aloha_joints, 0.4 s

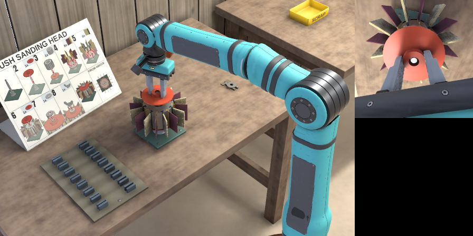R joints -11 -2 100 0 82 73, 628 111 976, -1 0 -100, 88 47 0, 35. Camera -522 830 2025, 62 -43 -65, -59 -81 -3
[-0.191, -0.030, 1.744, 0.005, 1.429, 1.266, 0.31]

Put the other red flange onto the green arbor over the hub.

[-0.193, -0.028, 1.779, -0.006, 1.390, 1.121, 0.22]
